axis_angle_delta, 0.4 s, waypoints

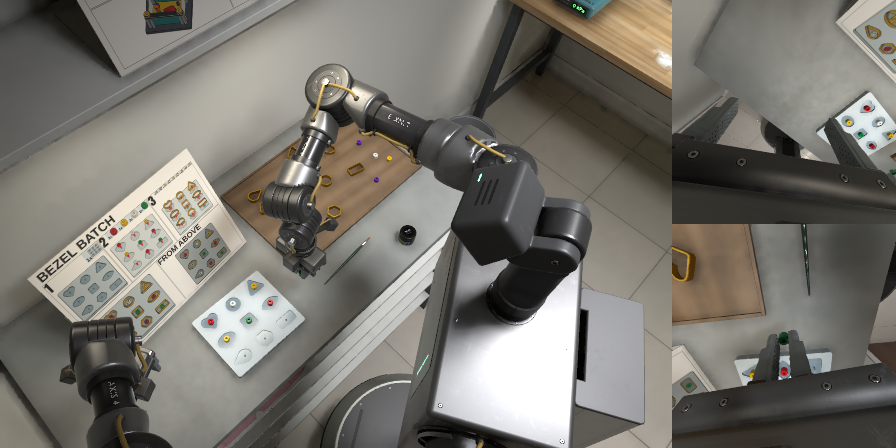R 414 -202 70, 0 1 -100, -93 38 0, 13. L 602 193 191, 0 0 -100, 0 -100 0, 110. Base. Camera 223 358 1267, 11 -51 -86, -96 -27 4

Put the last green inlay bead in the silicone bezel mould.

right position: 0.4 9.8 -1.6; rotation: 0.72 -0.33 0.61 0.1; gripper: 1.0
left position: 0.0 0.0 0.0
base: 0.0 0.0 0.0
